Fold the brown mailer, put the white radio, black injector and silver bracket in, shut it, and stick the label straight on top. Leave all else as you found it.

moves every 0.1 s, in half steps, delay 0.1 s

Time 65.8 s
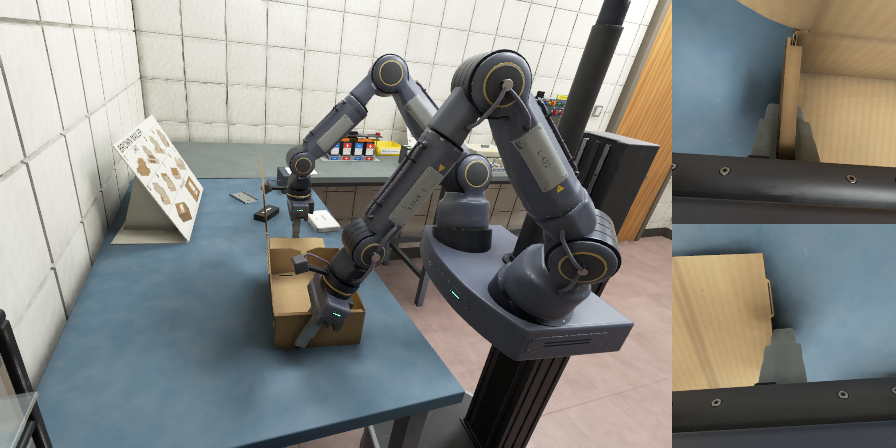C525 R483626489500600501480499598000e535511504 L495626385457590491480500598009e559506399

R505468478
R506464471
R508454465
R510446460
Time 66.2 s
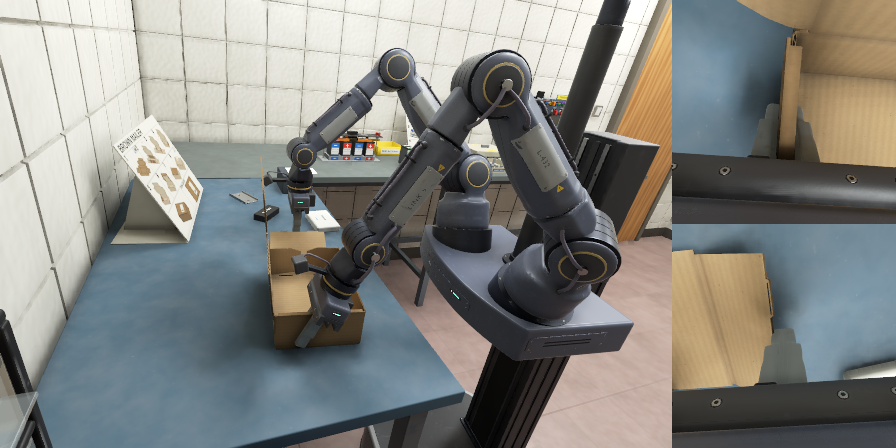C525 R484617484500600501480499598000e539506502 L495626385457590491480500598009e559506399

R511442453
R512446446
R514450440
R515452435
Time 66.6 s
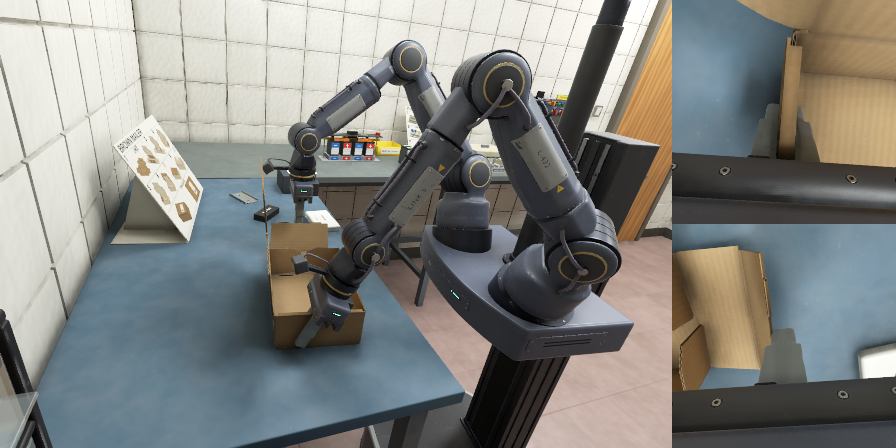C525 R486606474500600501480499598000e544501499 L495626385457590491480500598009e559506399

R516456431
R516460432500500500525
R513470447
R510482460498500501540
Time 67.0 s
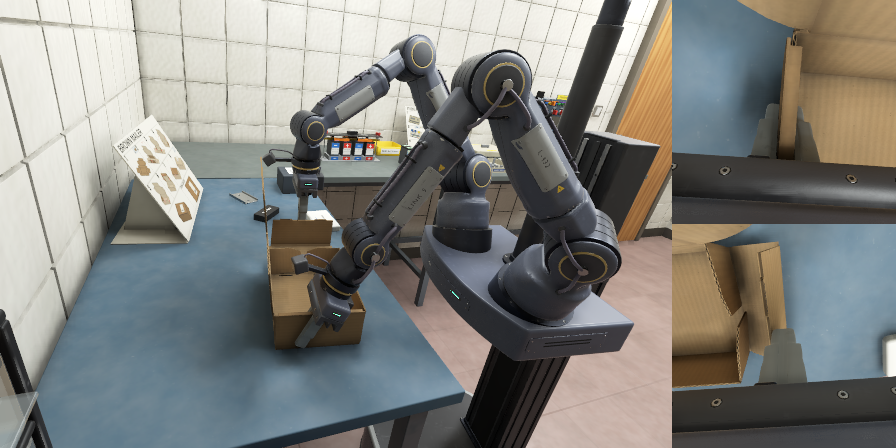C525 R489598461500600501480499598000e547499494 L495626385457590491480500598009e559506399

R508490465497500499540
R509498467499500498540
R509506467500500500540
R509512467500500500540
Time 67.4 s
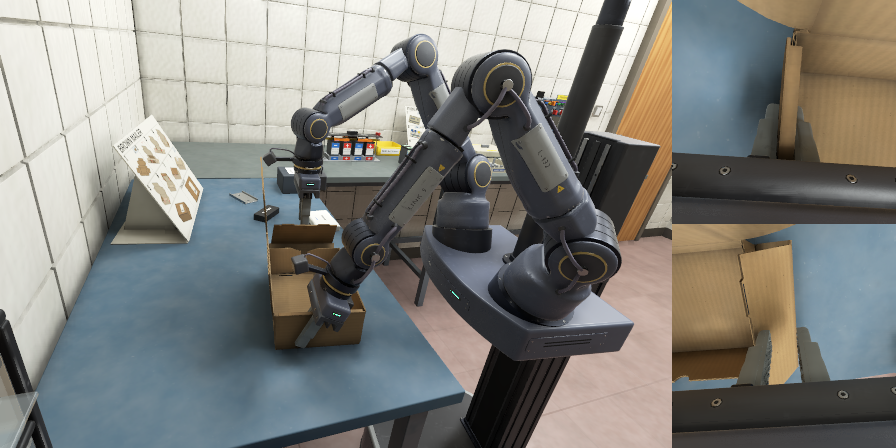C525 R490597454500600500480500598037e547499491 L495626385457590491480500598009e559506399

R510520464500500500540
R509526463500500500528
R509530467
R506532475
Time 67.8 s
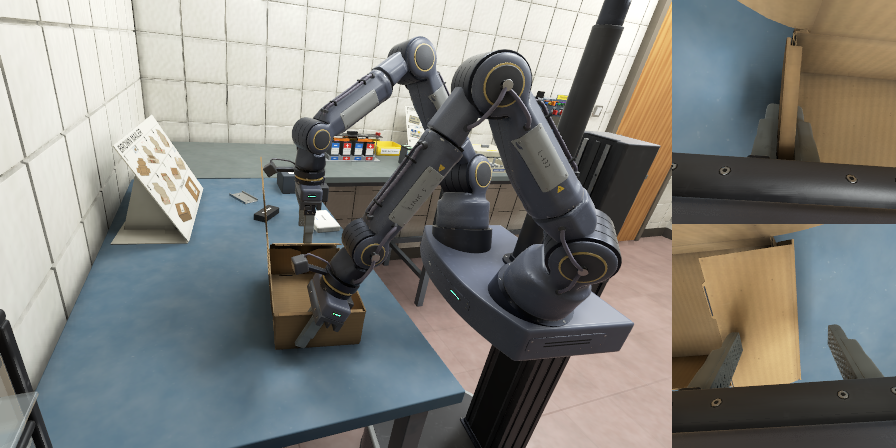C525 R492602446500600500480500598080e545501486 L495626385457590491480500598009e559506399

R505530487
R503528492501500502495
R498530492499500507500
R494532487496498515485
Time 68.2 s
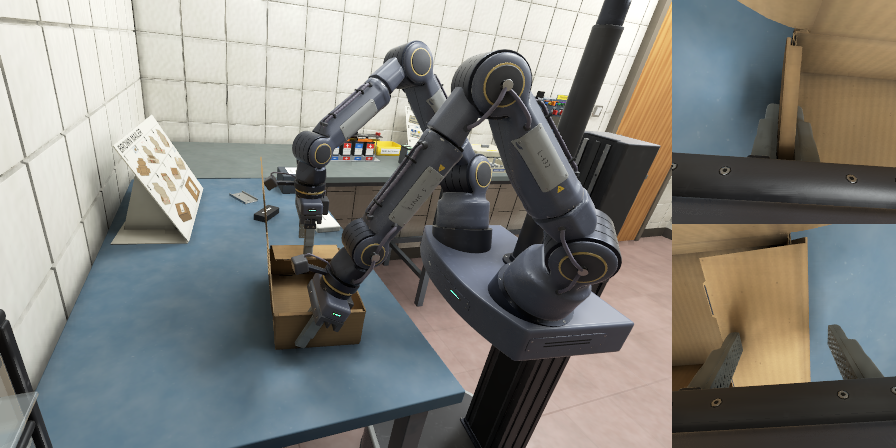C525 R492609443498600500480500598079e543503483 L495626385457590491480500598009e559506399

R489530487496500520500
R487528491496500524487
R482526495495500527500
R480526496494500529491
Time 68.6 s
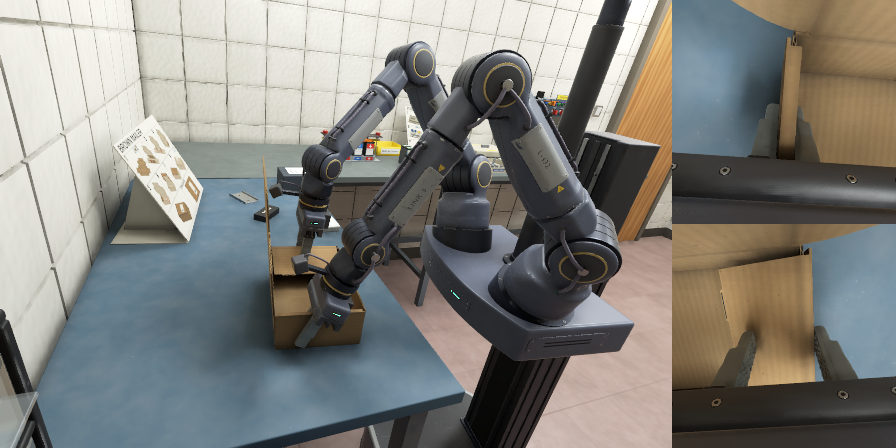C525 R489615441482598496480500598053e544503479 L495626385457590491480500598009e559506399

R479524499496500529500
R478524500495500527490
R478522504494500525500
R481520502496500524500
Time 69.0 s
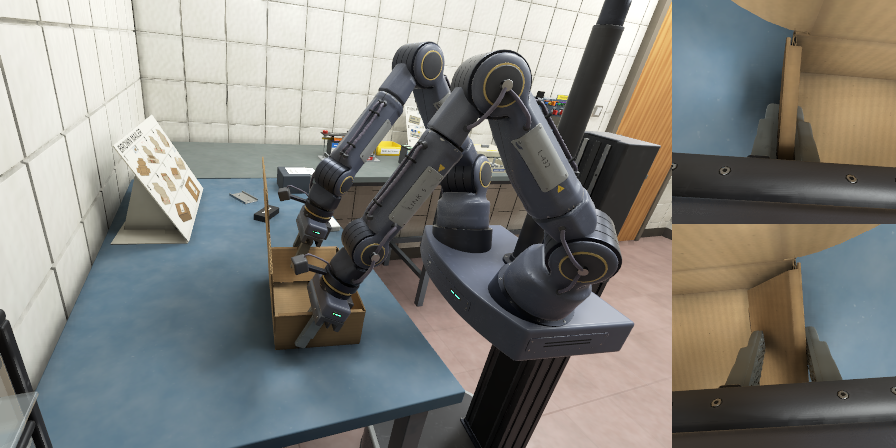C525 R486618442465593493480500598036e546502474 L495626385457590491479500598009e559506399

R497518512509508524500
R511514523521514525505
R507506523528518526500 L503516501
R493500523530520526509
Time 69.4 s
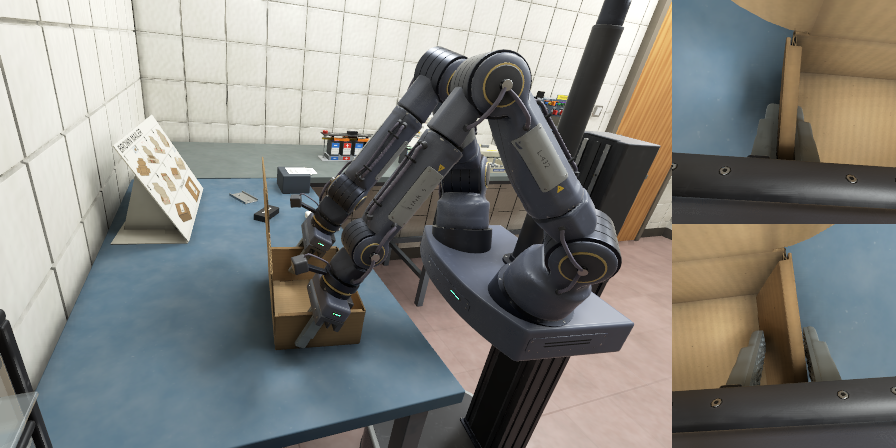C525 R485621444447585505488486598037e561507446 L495626385457590491480500598009e559506399

R488500526528522522500
R488500521524520517490
R491502522518514509460
R494506520511508504490
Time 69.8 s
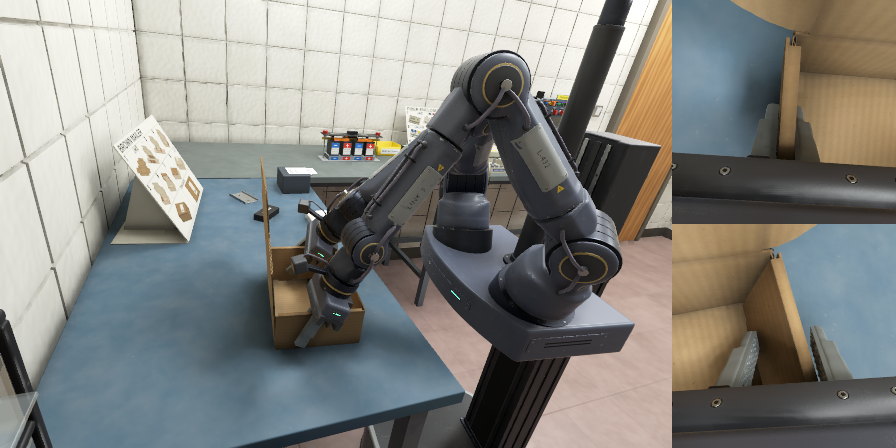C525 R484621446439576522500473596047e571517431 L495626385458590491479500598009e559506400

R495506518508506503490
R494508516507506501490
R495510504504504500469
hold
